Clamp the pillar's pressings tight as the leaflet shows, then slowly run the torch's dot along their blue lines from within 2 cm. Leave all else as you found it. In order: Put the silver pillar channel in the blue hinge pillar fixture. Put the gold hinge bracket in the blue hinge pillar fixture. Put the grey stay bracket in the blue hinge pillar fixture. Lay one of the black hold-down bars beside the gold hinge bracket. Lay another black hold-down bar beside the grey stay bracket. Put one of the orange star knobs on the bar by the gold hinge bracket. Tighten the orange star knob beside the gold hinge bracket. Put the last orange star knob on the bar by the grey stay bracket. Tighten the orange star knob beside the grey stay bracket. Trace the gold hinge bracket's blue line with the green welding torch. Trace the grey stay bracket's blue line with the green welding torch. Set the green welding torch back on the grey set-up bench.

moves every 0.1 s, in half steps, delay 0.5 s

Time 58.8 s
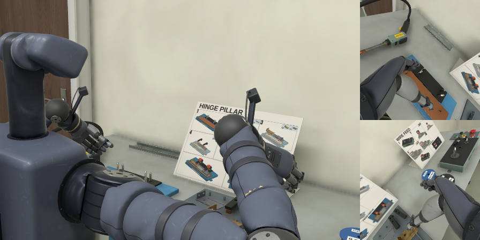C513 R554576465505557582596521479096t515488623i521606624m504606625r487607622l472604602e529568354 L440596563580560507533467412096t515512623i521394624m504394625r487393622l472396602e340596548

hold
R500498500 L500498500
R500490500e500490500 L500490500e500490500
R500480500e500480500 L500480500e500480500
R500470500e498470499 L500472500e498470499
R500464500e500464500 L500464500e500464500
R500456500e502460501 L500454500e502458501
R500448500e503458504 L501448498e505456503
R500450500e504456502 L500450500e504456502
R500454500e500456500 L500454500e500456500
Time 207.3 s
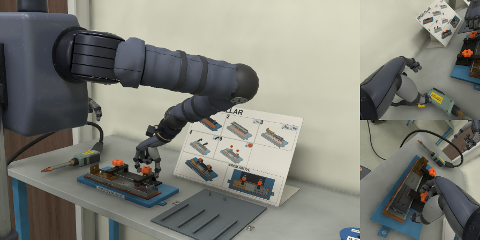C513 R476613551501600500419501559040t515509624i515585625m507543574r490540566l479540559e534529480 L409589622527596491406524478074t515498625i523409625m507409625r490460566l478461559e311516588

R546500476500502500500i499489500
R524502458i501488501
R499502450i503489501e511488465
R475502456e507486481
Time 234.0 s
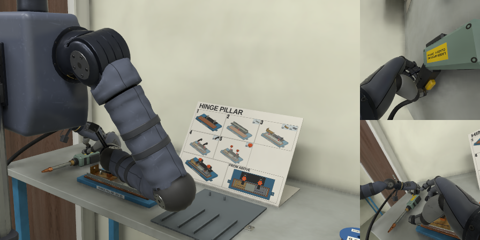C513 R430594562428534561552468579051t515502624i515592626m506543574r490540566l478540559e498585449 L412626649500582557400500501030t515477624i521432625m504432625r487432622l472413610e326564579

R499500497 L497432492523500481500
L493426487524500479500t500470490r501505498
L488422485526500480500
L484422478526500480500
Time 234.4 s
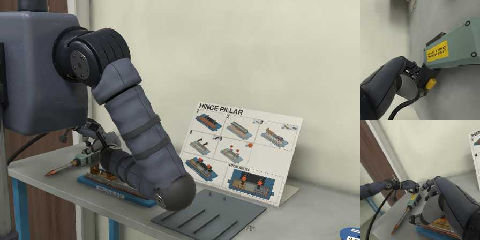C513 R430594562428533561552467579051t515502624i515592626m506543574r490540566l478540559e498585449 L412621649506576564400507501030t517477624i521431625m504432625r487432622l472412610e323564575

L480424474526498480500
L477426470526498480500
L474430467526500480500
L471432460526500480500
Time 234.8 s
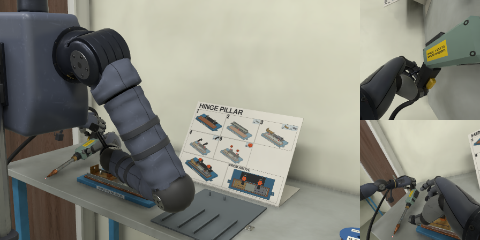C513 R430594562428533561552467579051t515502624i515592626m506543574r490540566l478540559e497585448 L411605647516562577402521504030t517477624i521431625m504432625r488433622l472412610e317566566

L468436457527500478500
L466440453529500479500t498470490r500503499
L464442452528500481500
L463446450526500480500
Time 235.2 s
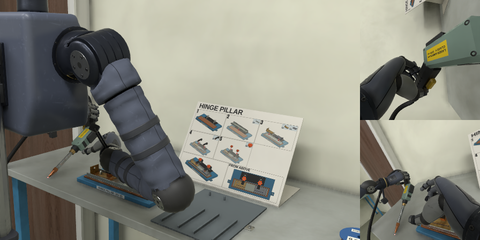C513 R430594562428533561552467579051t515502624i515592626m506543574r490540566l478540559e497585448 L406589641524544587406534508030t517477624i521432625m504432625r488433621l472412610e311567552

L461450449526500480500
L458454445526500480500e487480437
L458456442527500478500e490478441
L458456442526500480500e494480441
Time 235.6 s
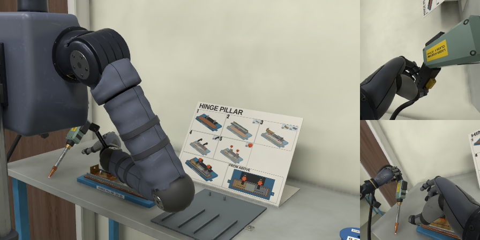C513 R430594562428533561552467579051t515502624i515592626m506543574r490540566l478540559e497585448 L399576632529522593412545516030t517477624i521432625m504432625r488433621l472412610e307566536

L458454445525500481500e499482445
L466444453523500482500e499482454
L473434461519500485500t496469489r500502500
L484428465516504486500
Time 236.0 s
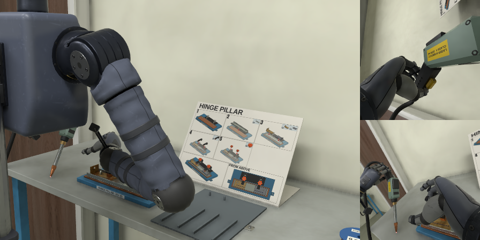C513 R430594562428533561552467579051t515502624i515592626m506543574r490540566l478540559e497585449 L390565620530500595420554526030t517477624i521432625m504432625r488433621l472412610e304561522

L499428463515508488500
L521444455514516489500e504500488
L542464445513524491500e505508498
L553478444514528494500e499508515
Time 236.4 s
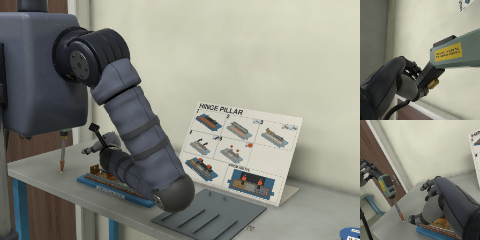C513 R430594562428533561552467579051t515502624i515592626m506543574r490540566l478540559e497585449 L381553610529481594427559535030t517478624i521432625m504433624r488434621l472412610e303557511

L556484443514528494500e493504530
L555488445512530495500
L552490446512530495500
L550490447512530495500
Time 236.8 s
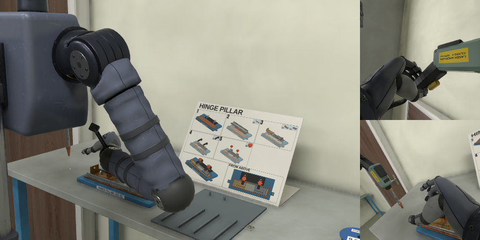C513 R430594562428533561552467579051t515502624i515592626m506543574r490540566l478540559e497585448 L385542600537468587437560549030t514478624i521433625m504433624r488433622l472412610e303556508

L547488448512528495500
L542490454511526497500
L533492463510522498500
L524492474508516497500
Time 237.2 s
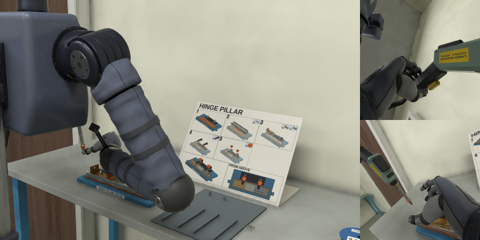C513 R430594562428533561552467579051t515502624i515592626m506543574r490540566l478540559e497585448 L398539587553458574452557567030t514478624i521433625m504433624r488433622l472412610e302558515

L516494481505510498500
L509494491
L505496496
L501496498502502501500
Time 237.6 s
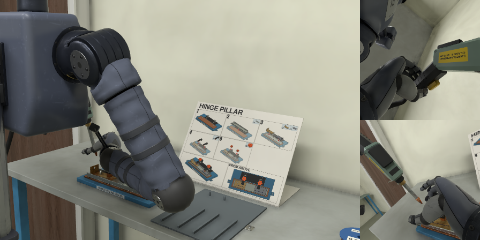C513 R430594562428533561552467579051t515502624i515592626m506543574r490540566l478540559e497585448 L407538577564451559467553578030t514478624i521433625m504433624r488433622l472412610e303560523

Lt500469490m501507498r500504499
hold
hold
hold
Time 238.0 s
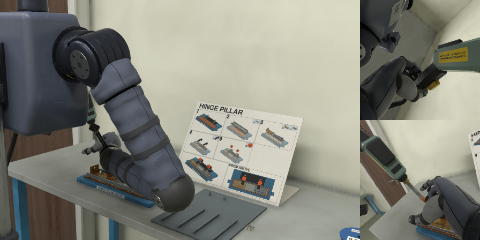C513 R430594562428533561552467579051t515502624i515592626m506543574r490540566l478540559e497585448 L409537574566449556471551581030t514478624i521433625m504433624r488433622l472412610e303561525

hold
hold
hold
hold
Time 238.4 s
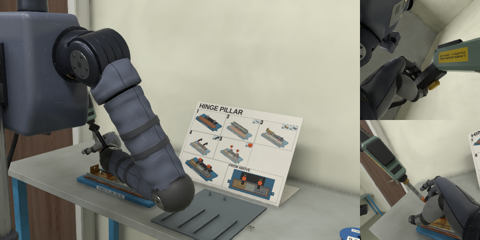C513 R430594562428533561552467579051t515502624i515592626m506543574r490540566l478540559e497585448 L409537574566449555472551581030t515478624i521433625m504433624r487433622l472412610e303561526

hold
hold
hold
R505496512501498494500t500506500i500496500
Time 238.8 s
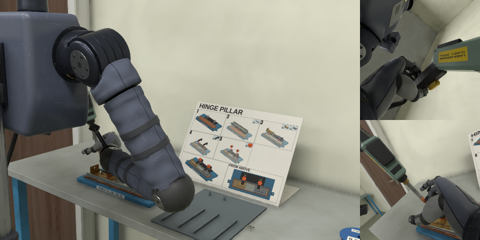C513 R430594562428533561552467579051t515502624i515592626m506543574r490540566l478540559e497585448 L409537574566449555472551581030t515478624i521433625m504433624r487433622l472412610e303561526

R510492525505494487500
R516488535506492483500i500496500
R514488539506490480500t500505500i500496500e539474556
R497488541506492485500t500505500i500496500e528480564
R480492539504494488500i500496500e508492560
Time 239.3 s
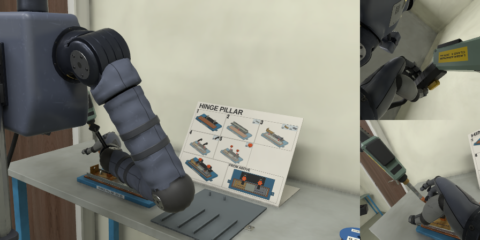C513 R430594563428533561552467579051t515502624i515592626m506543574r490540566l478540559e498585450 L409537574566449555472551581030t515478624i521433625m504433624r487433622l472412610e303561526

R468498533t500504500i500495500e491502552 L501494498
R462500526t500503500e481506542
R463500519t500503500i500495500e478508534
R471500517t500503500i500495500e482508527
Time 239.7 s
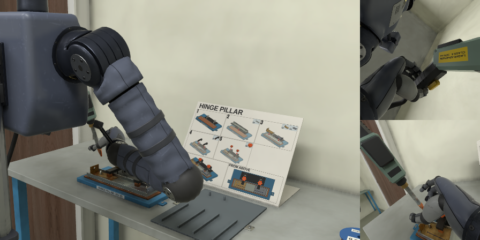C513 R432592571429540558542457580041t515509624i515586626m506543574r490540566l478540559e505581461 L409537574566449555472551581030t515478624i521433625m504433624r487433622l472412610e303561526

R484500510t500504500i500495500e489504517
Ri500495500e497500505
Rt500504500i500494500
Rt500504500i500494500
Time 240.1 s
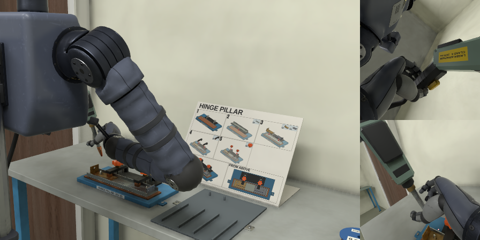C513 R425592578429542557539455581033t515514624i515581626m506543574r490540566l478540559e501582471 L409537574566449555472551581030t515478624i521433625m504433624r487433622l472412610e303561526

Rt500504500i500494500
Rt500504500i500494500
Rt500504500i500494500
Rt500504500i500494500
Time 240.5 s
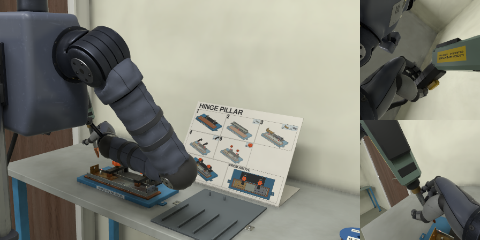C513 R422592580429542557539455581026t515517624i515574626m506543574r490540566l478540559e500582473 L409537574566449555471551581030t515478624i521433625m504433625r487433622l472412610e303561526

Rt500504500i500494500
Rt499504500i500494500
Rt500504500i501494500
Rt500505500i501493500
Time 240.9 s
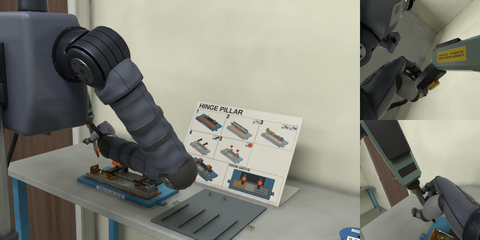C513 R422592579429542557539456581018t515522624i515567626m506543574r490540566l478540559e500582473 L409537574566449555472551581030t515478624i521433625m504433625r487433622l472412610e303561526

Rt500505500i501493500
Rt500505500i501493499
Rt500505500
Rt500505500
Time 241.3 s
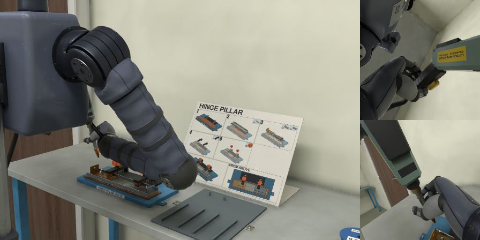C513 R422592579429542557539455581010t515527624i516560626m506543574r490540566l478540559e500582473 L409537574566449555472551581030t515478624i521433625m504433625r487433622l472412610e303561526

Rt500505500
Rt500501500
R507498495499500497500t501508497i501493497m500500499r500500499
R514496489498502495500t502518492i503483492m500500497r500500497l501500498
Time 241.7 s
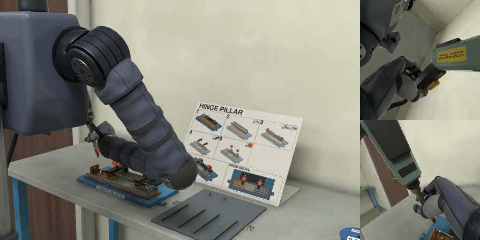C513 R422592579429542557539456581000t515533624i517552626m506543574r490540566l478540559e500582473 L409537574566449555472551581030t515478624i521433625m504433625r487433622l472412610e303561526

R517494489496502494500t503528487i505475486
R516494486496500494500t502521492i503482491m500500497r500500497l501501497
R515494488496500494500t501511496i502492496m500500497r500500497
R515496488496502494500t502512495i502491496m500500497r500500497l500500498
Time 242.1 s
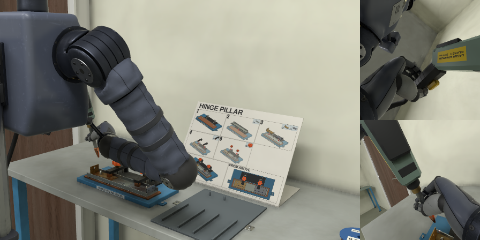C513 R422592579429542557539456581000t515535625i517550625m506544574r490540566l478540559e501582473 L409537574566449555472551581030t515478624i521433625m504433625r487433622l472412610e303561526

R517494489496502495500t501510496i501493497m500500497r500500497l500500498 Lt496468489i500515495
R513494488497500496500t500507497i499496498m500500497r500500497l500500498
R510498494499500497500t500503499i498498499m500500497r500501497l500501498
R504500497t501514495i501487494m500500497r500501499l500501498
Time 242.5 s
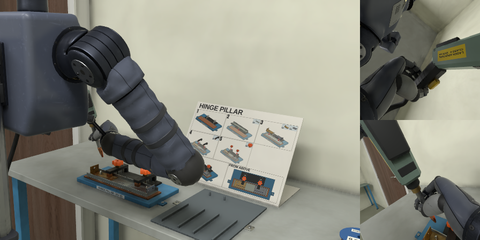C513 R426591577432547556537456582000t515537624i518546624m506545572r490540562l479540556e506578473 L409537574566449555472551581030t517478624i521433625m504433624r487434621l472412610e303561526

Rt503522490i504479488r500502499
Rt502516494i503486493m500500497r499501499l500501498 Lt495469490m500506499r501502500
R499500497t502514495i503487494
R495504497498502504500t503515495r500501499e496502503 L502498501500502504500
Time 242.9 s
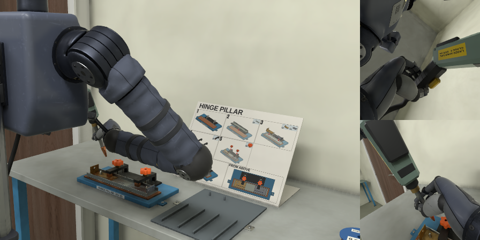C513 R429591575434550556536456582000t515538623i519548624m506545568r490540559l479540554e509576472 L409537574566449555472551581030t517478624i521432625m504433624r487435621l472412610e303561526

R489510495497504505500i503486493 L503500504498504508500
R487514495498504508500t503516494i503484493r500501499 L504502506497504510500t494469490r500503499
R485514494497506510500t503517493i503483492 L502504505499504511500
R485514494497506510500t503518493 L502504505499506511500
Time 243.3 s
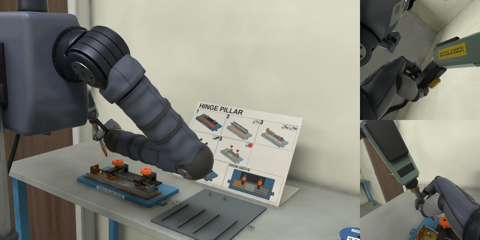C513 R429591575434551556536456582000t514538623i517547624m506545564r490541557l478542551e509576472 L409537574566449555472551581030t517478624i521432625m504433625r488434622l472412610e303561526

R486516493497506510500i503482491 L504506506497506510500
R488518494497504510500t503520492i503480490 L504508505497504510500
R489518495496504507500t503522491i504479489r500501500 L504510505497504510500t493469489e491484518
R491520495497502505500t503525489i504476486 L504512502e494490515
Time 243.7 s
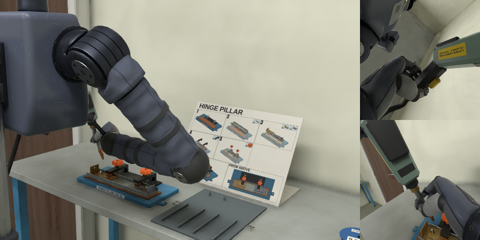C513 R426593574433548557541461582000t514538623i518547624m506545563r490542556l478542551e505579471 L409539575571455554471551581030t517478624i521432625m504433625r488435621l472412610e301558528

R493520496498502504500t504526488i505475485 L502514501500502504500
R497520496t504527488i505474485e488510492 L502516501
R499520497e490508493 L503516499
R501518498t504528487e490506493 L503514499t492469490r500502500
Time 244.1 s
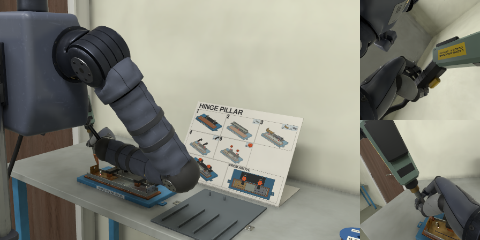C513 R423597573432545558547466581000t514538623i518547624m506545563r490543556l478542551e500583468 L410542577576461553470552580030t517478624i521432625m504433625r488435621l472412610e299555531

R501516498m500500499e490506493 L501512498
Ri505473484e496504495
hold
hold
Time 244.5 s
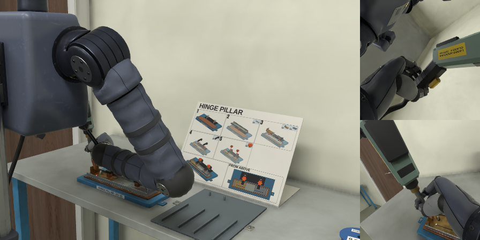C513 R422602573432545558548468581000t513539623i518547624m506545563r490543556l478542551e497585467 L410546577577463552470552580030t517478624i521432625m504433625r488435621l472412610e300556533

hold
R501500498
Lt491469489r500503499
hold
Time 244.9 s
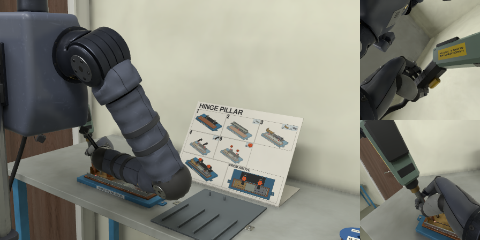C513 R422604573432544558548468581000t513539623i518547624m506545562r490543556l478542551e496586466 L410548577577463552470552580030t517478624i521432625m504433625r488434622l472412610e300557532

hold
R502500496 L503496499
hold
R505500496t503527488 L505496498
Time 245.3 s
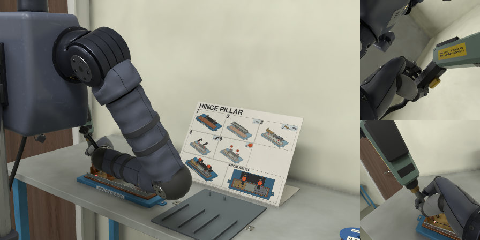C513 R422604573432544558548468581000t513539623i518547624m506545562r490543556l478542551e496586466 L410548577577463552470552580030t517478624i521432625m504433625r488435622l472412610e300557532

R505500496 L506496496
R505498496 L505494496
R505498496 L505494496
R505500496 L506496496
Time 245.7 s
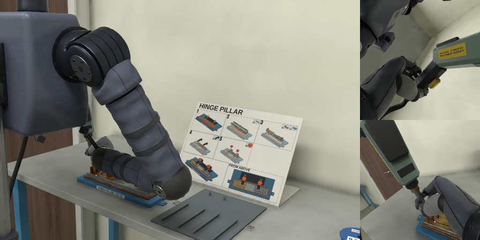C513 R422604573432545558548468581000t513539623i518547624m506545562r490543556l478542551e496586466 L410548577577463552470552580030t516478624i521432625m504433625r488435622l472412610e300557533

R505500496
R505500496 L505496498
R505500494 L506494496
L505494496t490469489m501507498
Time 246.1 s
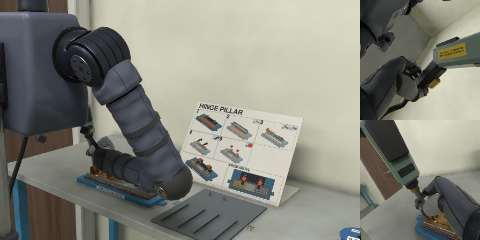C513 R423604573432545558548468581000t513539623i518547624m506545562r490543556l478542551e497586465 L411548576577463552470552580030t516478624i521432625m504433625r488435622l472412610e300557532

R505500496 L505496496
R505500494 L505496496
L505496498
R505500496 L505494498
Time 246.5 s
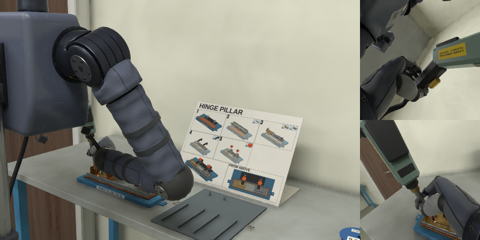C513 R424604572432545558548468581000t513539623i518547624m506545562r490543556l478542551e497585464 L412548576577463552470552580030t516478624i521432625m504433625r488435622l472412610e301558533

R505500496 L506496496
R505498496
R505498496 L505494496
L504494497
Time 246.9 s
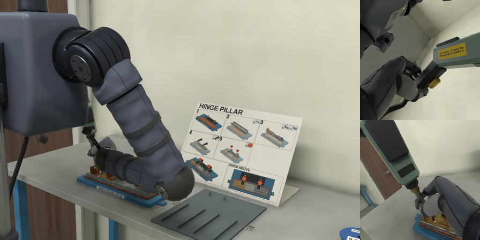C513 R425604571432545558548468581000t513539623i518547624m506545562r490543556l478542551e498585463 L413548575577463552470552580030t516478624i521432625m505433625r488435622l472412610e301558532

Rt502527488
hold
Ri505472484
hold
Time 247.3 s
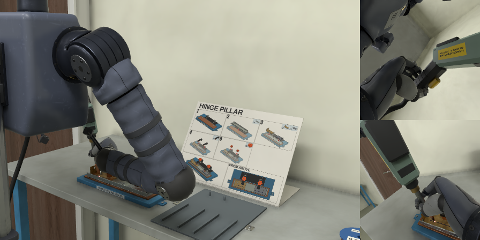C513 R426604571432545558548468581000t513539623i518547624m506545562r490543556l478542551e498585462 L414548574577463552470552580030t516478624i521432625m505433625r488435622l472412610e301559532

hold
Rt503528487i506471482
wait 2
R503500495t503529487 L504494497
R504500493 L506494496
R505500494e503498495 L507496495
R505500494e505498496
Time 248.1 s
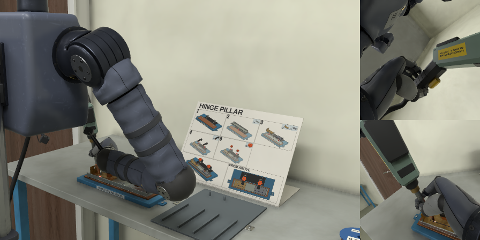C513 R426604571432545558548468582000t512539623i518546624m506545562r490543556l478542551e499585462 L414548574577463552471552580030t516478624i521432625m505433625r488435622l472412610e302559532

R505500494e503498495 L505494496
R505498496e501500494 L506494496
R505498496e499500493
R505500496e499500493 L505496498
R505500496e499500493 L506496496
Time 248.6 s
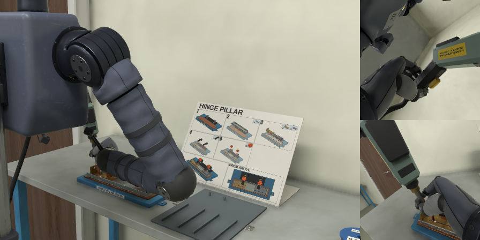C513 R427604570432545558548468581000t512539623i518547624m506545562r490543556l478542551e499584461 L415549573577463552471552580030t516478624i521432625m505433625r488435622l472412610e302560532

R505500496e501500494 L506496496
R505498494e501500494 L505494496
R505500494e501500494 L505494496
R505500496e501500494 L506496496
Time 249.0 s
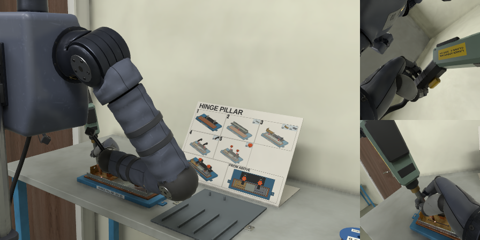C513 R428604569432545558548468582000t512539623i518547624m506545562r490543556l478542551e500584461 L416548573577463552471552580030t516478624i521432625m505433625r488435622l472412610e302560532

R505500496i506472483e501500494 L505496498
R505500496e499500493 L505496498
R505500496e499500493 L506494496
R505498496e501500494 L505494496
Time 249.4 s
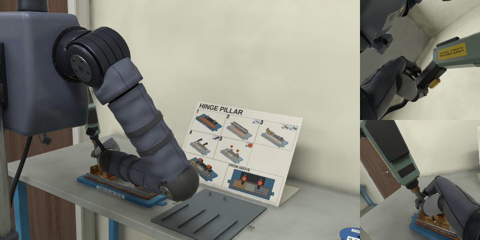C513 R429604569432545558548468582000t512539623i518547624m506545562r490543556l478542551e501584460 L416548572577463552471552580030t516478624i521432625m505433625r488435622l472412610e303561532

R505498496e501500494 L505494496
R505500496e499500493 L505496496
R505500494e499500493 L506496496
Re501500494 L505496498
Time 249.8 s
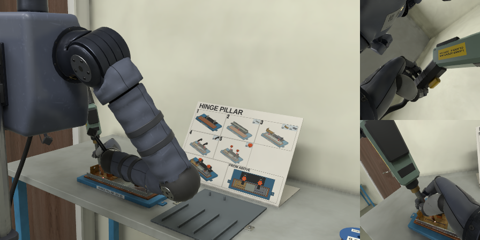C513 R430604568432545558548468582000t512539623i517547624m506545562r490543556l478542551e501583459 L418549572577463552470552580030t516478624i521432625m505433625r488435622l472412610e303561532

R503500495 L505494498
R505500496 L506494496
R505500494
R505498494 L505494496
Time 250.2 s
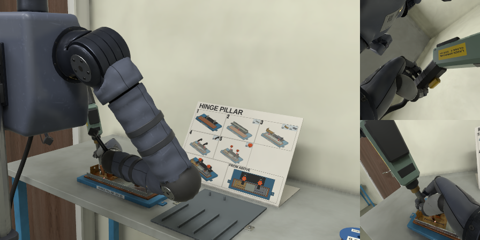C513 R431604567432545558548468582000t512539623i517547624m506545562r490543556l478542551e502583458 L418549571577463552470552580030t516478624i521432625m505433625r488435622l472412610e304562532

R505500496 L505494496
R505500496 L506496496
R505500496 L506496496
R505500496
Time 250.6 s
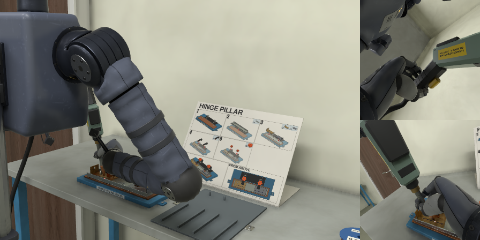C513 R431604567432545558548468581000t512539623i517547624m506545562r490543556l478542551e502583457 L419549570577463552470552580030t516478624i521432625m505433625r488435622l472412610e304563532

R505500496 L504494497t490469489i499516495r501502500
R505500494 L506494496
L506494496
R505500496 L506496496
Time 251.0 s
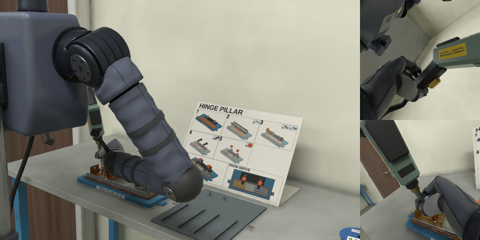C513 R432604566432545558548468582000t512539623i517547624m506545562r490543556l478542551e503583456 L420549570577463552471552580030t516478624i521432625m505433625r488435622l472412610e305563532

R505500494 L506496496
R505500494
R505498496 L504494497
R505500496 L506494496
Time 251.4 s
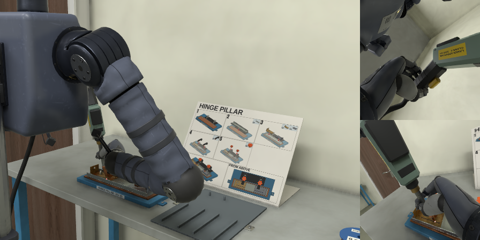C513 R433604565432545558548468582000t512539623i517547624m506545562r490543556l478542551e503582455 L421548569577463552471552580030t515478624i521432625m505433625r488434622l472412610e305564532

R505500496e500498496 L506494496
R503500495t503529486e500498496 L506496496
R505500496e501500494
R505500496e499500493 L504496497
